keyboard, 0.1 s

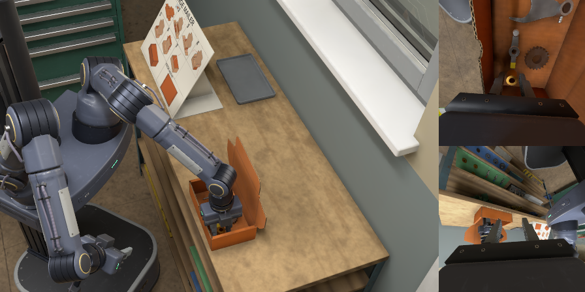R -218 1213 727, 31 71 64, -89 -2 46, 44. L 45 1368 879, 3 100 -7, 95 0 32, 32. Base. Camera 2210, 2 75 66, 100 -3 0

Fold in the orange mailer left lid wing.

L> r16
